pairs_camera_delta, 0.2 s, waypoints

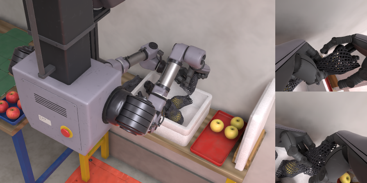R 247 -54 1747, -18 72 67, 61 -45 66, 75, tips 15 2 125, 25 91 125, 5 92 125, -11 40 66, -27 38 59. L 232 -42 1772, 48 69 -54, -82 14 -55, 5, tips 15 -36 124, 21 -56 125, 5 -55 125, -11 -41 64, -27 -38 58. Base. Camera 1376, 3 -73 -69

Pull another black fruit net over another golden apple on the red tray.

R: position x=-1 y=-1 z=-1 rotation rx=+1.5 ry=-1.0 rz=+1.5 grip=+1 thumb thumb_x=+0 thumb_y=-1 thumb_z=+0 index index_x=+0 index_y=+0 index_z=+0 middle middle_x=+0 middle_y=+0 middle_z=+0 ring ring_x=+0 ring_y=+0 ring_z=+0 little little_x=+0 little_y=+0 little_z=-1 | L: position x=+0 y=+0 z=+0 grip=-1 thumb thumb_x=+0 thumb_y=-1 thumb_z=+0 index index_x=+0 index_y=+0 index_z=-1 middle middle_x=+0 middle_y=+0 middle_z=+0 ring ring_x=+0 ring_y=+0 ring_z=+0 little little_x=+0 little_y=+0 little_z=-1
